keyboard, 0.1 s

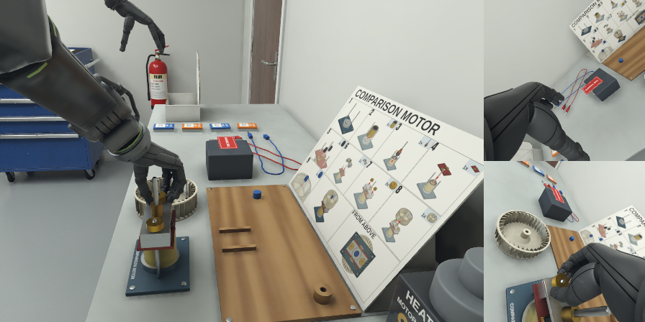R -136 298 523, 0 100 0, 64 0 77, 18, tips 15 23 105, 18 55 106, 3 54 106, -11 47 102, -23 49 92. L -262 97 953, 0 100 0, -99 0 -16, 81, tips 13 10 103, 18 -89 104, 3 -90 105, -11 -90 102, -24 -88 86. Base. Camera 1266, 1 40 92, 100 -4 0

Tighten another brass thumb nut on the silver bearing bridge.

R> e4 x16 thumb 1 2 -3 index 0 -2 -2 middle 0 -1 -1
